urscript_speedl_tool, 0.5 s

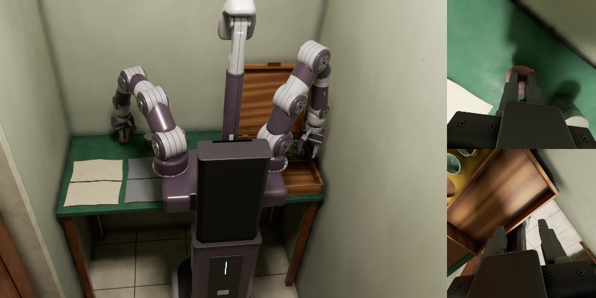R 417 1139 1299, -1 100 -1, 92 1 -39, 51. L -400 1289 1527, -8 99 13, 86 0 52, 14. Base. Camera 1350, 4 66 75, 100 -6 0

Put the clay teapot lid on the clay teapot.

speedl(in_tool([0.000, 0.000, 0.000, 0.00, 0.00, 0.00]), a=5) # right
rq_move(116) # right
speedl(in_tool([-0.082, 0.080, -0.131, -0.02, 0.00, 0.17]), a=5) # left
rq_move(225) # left
set_base([0.000, 0.000, 0.000])
